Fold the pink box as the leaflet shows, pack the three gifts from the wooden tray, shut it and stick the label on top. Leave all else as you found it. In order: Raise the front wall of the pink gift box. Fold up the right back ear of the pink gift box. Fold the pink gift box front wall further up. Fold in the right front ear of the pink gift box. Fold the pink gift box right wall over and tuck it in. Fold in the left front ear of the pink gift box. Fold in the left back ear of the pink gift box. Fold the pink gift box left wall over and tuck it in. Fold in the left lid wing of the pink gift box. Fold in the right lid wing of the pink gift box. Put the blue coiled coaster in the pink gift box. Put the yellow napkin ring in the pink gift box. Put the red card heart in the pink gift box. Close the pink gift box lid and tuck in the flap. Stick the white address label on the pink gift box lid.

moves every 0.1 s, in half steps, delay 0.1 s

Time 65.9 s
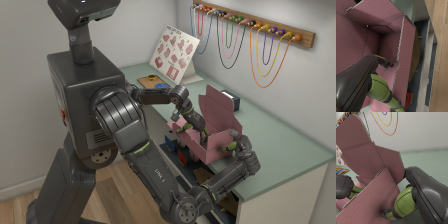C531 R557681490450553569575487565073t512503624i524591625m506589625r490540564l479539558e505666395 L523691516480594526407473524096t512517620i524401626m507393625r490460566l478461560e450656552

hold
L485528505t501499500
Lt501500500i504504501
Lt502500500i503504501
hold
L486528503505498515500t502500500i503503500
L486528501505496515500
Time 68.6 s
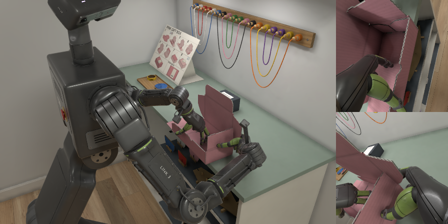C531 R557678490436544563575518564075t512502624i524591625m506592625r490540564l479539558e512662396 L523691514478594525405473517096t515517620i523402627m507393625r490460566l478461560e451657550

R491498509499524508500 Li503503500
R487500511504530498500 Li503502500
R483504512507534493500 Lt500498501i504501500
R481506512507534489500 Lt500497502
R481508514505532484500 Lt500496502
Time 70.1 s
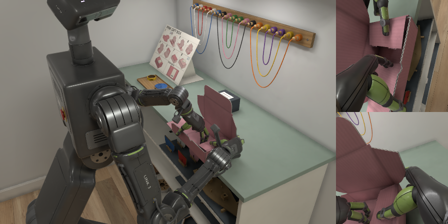C531 R555681494480548585597495525088t519496625i524598626m506599625r490540566l479539559e489672393 L522691515478594525405473517096t515512623i523401626m507393625r490460566l478461560e451657550

R497502488490528499500t493489496i500508497 Li503504501
R493502485488534497500i500505498e432522542 Li503507502
R491502485486532495500t493495497m500501500e441514533 Li502507502
R491500487487528493500t494500499i500498501m500498500e451508526 Li503506501
R491496489487520491500t494502500i500495502e467504513
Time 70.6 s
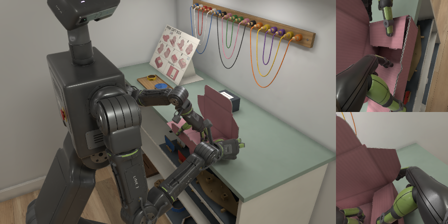C531 R555681491501556583600496501096t517486622i524609623m507605625r490540566l479539560e475677401 L522691515478594525405473517096t515512623i523401626m507393625r490460566l478461560e451657550

R489496491485514489500t496507502i500492503m500495500e482502500
R488496495485510487500t499511503i500493502m500498500e491500493 Li502507502
R488496497485508487500t499523504i500488503m500493501r500500498l500501498e493498493
R488496499485508487500t500538502i500482503m500486501r500500497l501500497e492498495 Li502508502
R490496499485508487500t500551495i499476502m499477499l501500497e494500495
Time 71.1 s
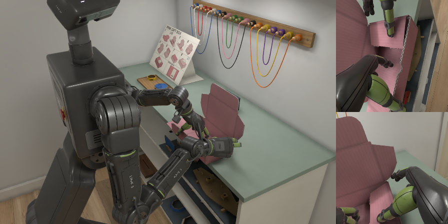C531 R552680488518564574598486489089t518495625i523599626m506600626r490540566l479539559e470677402 L522691515478594525405473517096t515512623i523401626m507393625r490460566l478461560e451657550

R490498501485506489500t500542491i499480499m499481497r500500497l501500497e496502500
R492500501487506489500t495485498i501501497m500498499r500500502l500500502e494502501
Rt494454500i501517497m501514500r500500502e496500502 Li503507501
R500504502t493443500m501515501
R500508502t491453494r500500502
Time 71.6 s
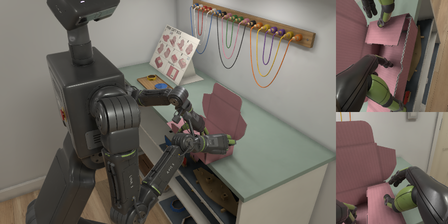C531 R550678488529569567596475485044t521526624i523584626m506585625r490540564l479539558e469677402 L522691515478594525405473517096t515512623i523401626m507393625r490460566l478461560e451657550

R502500502500500500500t489465492l500500501 L502500502500500500500
R502500500t489479493
Rt490491496 Li501501500
Rt491500499 Li499491498
Rt491505500 Li498488497
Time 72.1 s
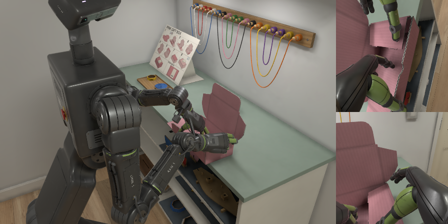C531 R550678488528568567596476484096t517478619i523593625m507593625r490540566l479539560e469678403 L523691515479595524405474517096t516513623i526407627m507393625r490460566l478461560e450657550

Rt491509501 Li498487497
R498508496496498498500 L496506500502500504500t499499500i498490497
R497512494494498497500t491507501e506498482 L490520501503500512500
R497512494490494495500t498515504i500497500m500497500e517494471 L488528503504500516500i499497498
R496508498485484491500t500516504e532492461 L490530503t500501500i501499499
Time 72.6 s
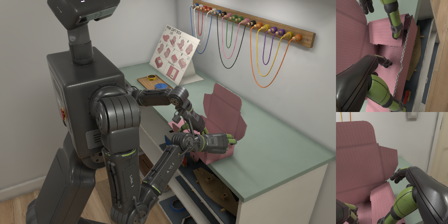C531 R549678488528569567596476485093t514485620i523593625m507593625r490540566l479539560e469677401 L522691515477594525406472518096t515512623i522394624m507393625r490460566l478461560e451657550

R498506502483476488500t502514503i500495500m500495500e542488456 L491530505i502502501m500501501
R499502506483472488500t499511502 Li502507503m501502501
R499500510481472488500t497508501i500495500m500495500 Li502509503
R499500510481472488500t496507500 Li503508503
R497502508483472490500t496506500i500494500m500495500 Li503509503m501501501
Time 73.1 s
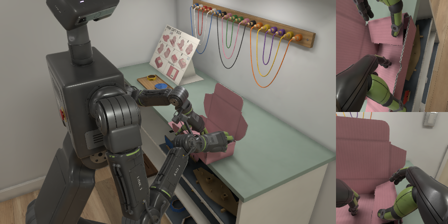C531 R546679489520577561593466512070t519502624i523587625m507587625r490540566l479539560e483673390 L522691514477594525406473518096t515513623i521395624m506394625r490460566l478461560e451657550

R497502508483472490500t495506500m500496500 Li504510503
R499502508481474492500t495506500i500496500m500495500
R499502508478478496500t495505500 Li504510502m501500500
R501504506476482504500t495505500 Li505511502m501499500
R505506507471488513500t495503500i500498500m500499500 Li505511503
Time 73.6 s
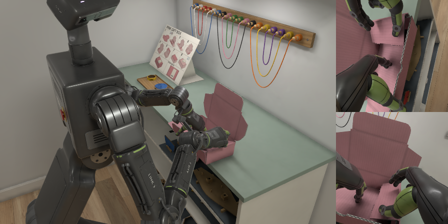C531 R544679491513584552586465536056t520510624i523581625m506581625r490540566l479539560e494668387 L522691514478594525405473518096t515513623i521396625m506395626r490460566l478461560e451657550

R507506509466492517500t496509499i500494500m500495499r500500498l500500498 Li505512503
R507506509466492519500t496516498i500491499m500492498r500500497l501500497 Lm500498500
R509508507468492521500t495500500i500502500m500501500r499500500l500500501 Li505512503
R509508509468492521500t494494500l500500502
R507506507468490519500t495489501m500507502r500500502l500500502 Lm499498500
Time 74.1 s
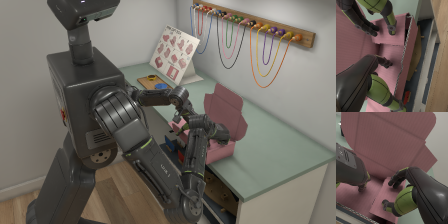C531 R545681492495596527586491550037t518522624i523574625m507574623r490540564l479539558e510663397 L522691515478594525405473517096t515513623i523397625m507395626r490460566l478461560e451657550

R506504503470486515500t498494500m499507502 Lt500499500
R508502501473480513500t501499500m499507502
R508500499475478514500m499508502 Lm499497499
R508500499477478512500m499508503
R508500497481476508500m499508503 Lm499498499
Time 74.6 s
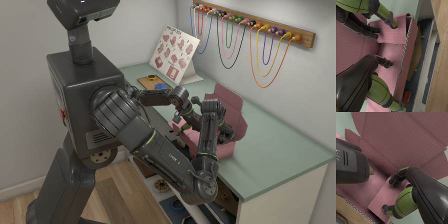C531 R545680492479598500577516562052t514512624i523581625m507578624r490540566l479539560e521657408 L522691515478594525405473517096t515512623i523397625m507394626r490460566l478461560e451657550

R509500495486472503500m499509502 Lm500501500
R507502493490470497500
R507504493495468493500t500499500i500501500m499508501 Li505512502
R507504493497468492500
R507504493495468491500
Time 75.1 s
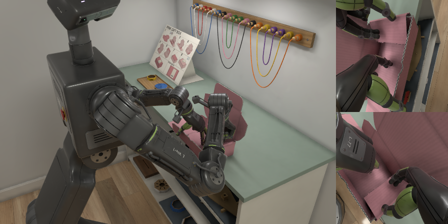C531 R546680491482597483557525578055t515513624i523581625m507583626r490540566l479539560e526652410 L522691515478594525405473517096t515512623i523397625m506393625r490460566l478461560e451657550

R507504493495466491500i500501500
R509506493497468492500m499503500 Li504512503
R507508495501472490500m499501500
R504510496507480487500
R504514496518490482500m499500500
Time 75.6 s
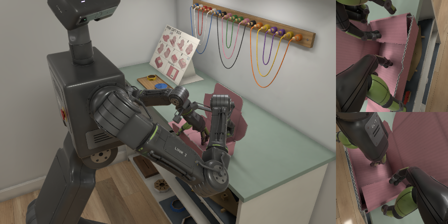C531 R548680490496597478534522592057t514512624i523582625m506586626r490540566l479539560e528650408 L523691515478594525405473517096t515512623i524397625m506393625r490460566l478461560e451657550

R504516498524496478500m499499500
R504516498526498478500m499498500
R504514498522498482500
R504508498511500491500m500498500
hold
